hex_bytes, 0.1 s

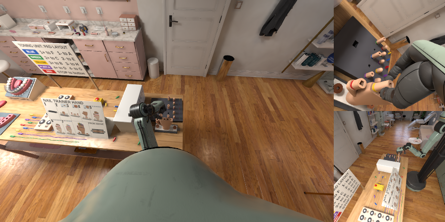R -40 679 439, 33 94 -4, 25 -4 97, 2, tips 20 41 148, 21 71 150, 8 53 77, -13 51 67. Base. Head -6 55. Camera 1722, 0 82 57, 100 0 0

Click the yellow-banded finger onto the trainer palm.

8117FD83280F7FE828FFF800800800800800800800800800800800800800800800800800
